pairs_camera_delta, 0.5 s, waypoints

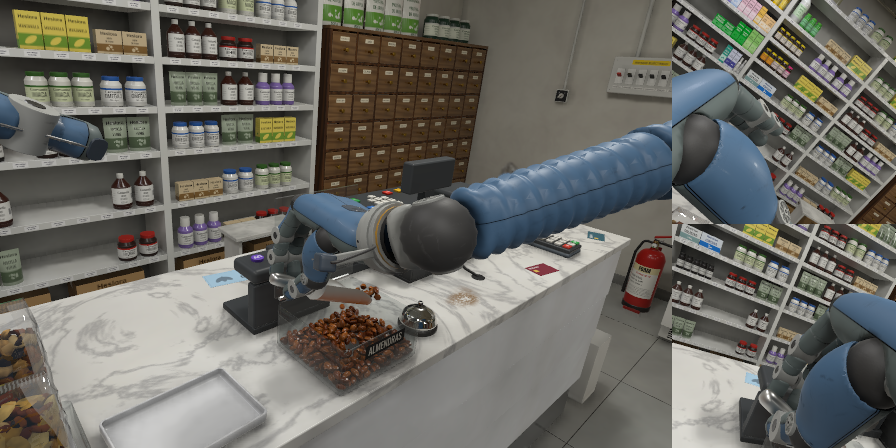R -75 86 726, -43 66 62, -31 -75 59, 14, tips 26 54 198, 41 95 200, 11 92 199, -19 69 90. L -263 -94 335, 33 -5 94, 88 38 -29, 154, tips 26 17 196, 37 -167 199, 7 -168 200, -22 -169 194. Camera 523, 7 -94 -34

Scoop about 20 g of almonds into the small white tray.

R: position x=-15 y=+45 z=+3 rotation rx=+13.8 ry=+7.1 rz=-20.6 grip=-14 thumb thumb_x=+2 thumb_y=+27 thumb_z=-9 index index_x=-2 index_y=-16 index_z=-5 middle middle_x=-1 middle_y=-10 middle_z=-5 ring ring_x=+0 ring_y=+0 ring_z=+0 | L: position x=+0 y=+0 z=+0 rotation rx=+0.0 ry=+0.1 rz=+0.0 thumb thumb_x=+0 thumb_y=+0 thumb_z=+0
